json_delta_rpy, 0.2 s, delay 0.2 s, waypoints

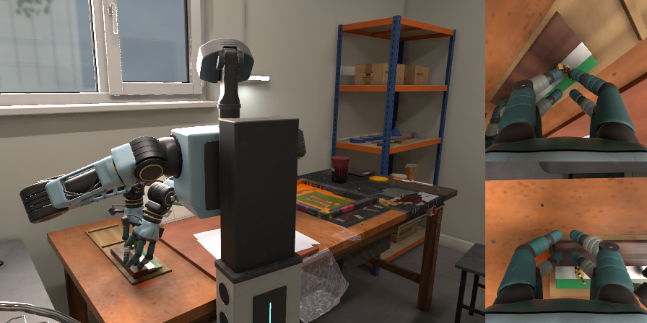R 185 263 54, -7 47 -88, 99 14 0, 9, tips 19 -13 131, 19 13 131, -19 13 131, -19 -13 131. L 323 219 52, 0 0 -100, 80 -60 0, 10, tips 19 13 131, 19 -13 131, -19 -13 131, -19 13 131. Base. Camera -829 476 574, 84 -50 -21, -51 -86 0

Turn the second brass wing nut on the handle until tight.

{"right": {"position": {"x": 0.6, "y": 0.2, "z": -6.7}, "rotation": {"roll": 0.0, "pitch": 0.0, "yaw": -0.1}, "thumb": {"thumb_x": 0.2, "thumb_y": 0.0, "thumb_z": 0.0}, "index": {"index_x": 0.0, "index_y": -0.6, "index_z": 0.0}, "middle": {"middle_x": 0.0, "middle_y": 2.0, "middle_z": 1.7}, "ring": {"ring_x": 0.0, "ring_y": -2.4, "ring_z": 1.5}}, "left": {"position": {"x": -7.2, "y": 18.4, "z": -0.6}, "rotation": {"roll": 0.0, "pitch": 0.0, "yaw": -62.2}, "grip": 0.08, "thumb": {"thumb_x": 0.1, "thumb_y": -0.2, "thumb_z": -0.2}, "index": {"index_x": 0.0, "index_y": -0.4, "index_z": 1.1}, "middle": {"middle_x": 0.0, "middle_y": 0.6, "middle_z": -0.1}, "ring": {"ring_x": 0.0, "ring_y": -0.3, "ring_z": -0.1}}}
